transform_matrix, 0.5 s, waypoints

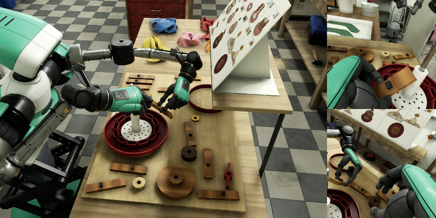R 501 -125 271, 14 39 -91, 89 36 29, 34, tips 15 22 124, 24 71 126, 6 71 125, -10 40 66, -21 39 60. L 558 43 138, -69 -25 -68, -27 96 -8, 13, tips 15 -27 124, 15 -66 125, 6 -45 63, -10 -42 57, -22 -42 51. Base. Camera 652 -749 826, -8 75 -66, 99 10 -1
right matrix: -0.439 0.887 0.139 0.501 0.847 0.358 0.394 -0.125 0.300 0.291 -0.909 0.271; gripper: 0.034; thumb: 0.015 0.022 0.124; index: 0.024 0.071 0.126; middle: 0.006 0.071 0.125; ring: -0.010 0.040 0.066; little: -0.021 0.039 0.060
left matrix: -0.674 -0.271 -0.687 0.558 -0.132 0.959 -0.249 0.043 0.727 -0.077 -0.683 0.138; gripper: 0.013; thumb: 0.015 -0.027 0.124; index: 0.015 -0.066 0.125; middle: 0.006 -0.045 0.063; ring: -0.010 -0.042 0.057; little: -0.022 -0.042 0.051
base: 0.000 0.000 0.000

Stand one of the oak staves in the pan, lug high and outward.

right matrix: -0.500 0.854 0.145 0.514 0.801 0.392 0.452 -0.080 0.329 0.342 -0.880 0.254; gripper: 0.033; thumb: 0.015 0.023 0.124; ring: -0.010 0.041 0.066; little: -0.021 0.039 0.059
left matrix: -0.355 -0.406 -0.842 0.548 -0.126 0.914 -0.387 -0.049 0.926 -0.031 -0.376 0.174; gripper: 0.000; thumb: 0.017 -0.050 0.117; index: 0.019 -0.042 0.117; middle: 0.006 -0.044 0.063; ring: -0.011 -0.042 0.056; little: -0.021 -0.042 0.051
